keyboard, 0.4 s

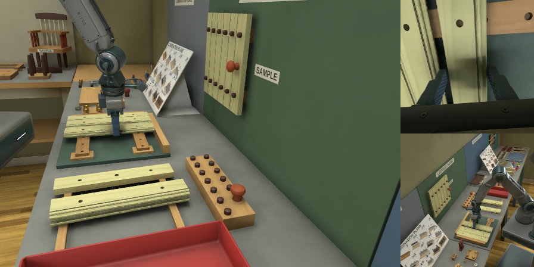R -262 353 882, -6 98 17, 31 18 -93, 60. Base. Camera 1212, 2 38 92, 100 -5 0

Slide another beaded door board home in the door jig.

> a13 r3 w3 i3 j1
